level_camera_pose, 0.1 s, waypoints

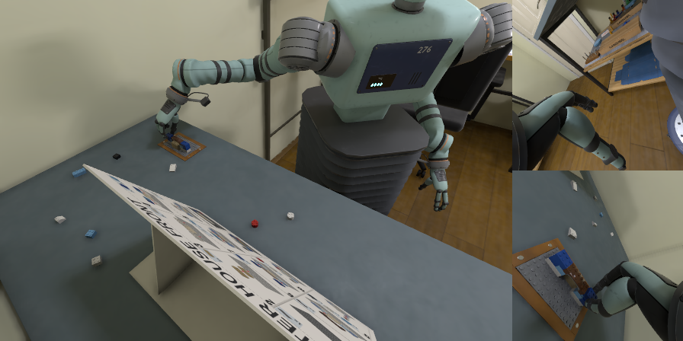R -298 450 665, -22 96 17, -63 -1 -78, 4, tips 13 27 104, 13 51 106, 6 37 53. L 601 715 595, 0 100 1, -12 -1 99, 81, tips 13 10 103, 18 -89 104, 3 -90 105. Base. Camera 1286, -3 68 73, 100 4 0
R426612416478596517437499422004t500500500i500500500m500500500 L650679399500600501488499599081t500500500i500500500m500500500 B500500500

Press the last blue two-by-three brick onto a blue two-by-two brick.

R426613416478596517436499423000t501507498i501493498m500500501 L650679399500600500488500599081
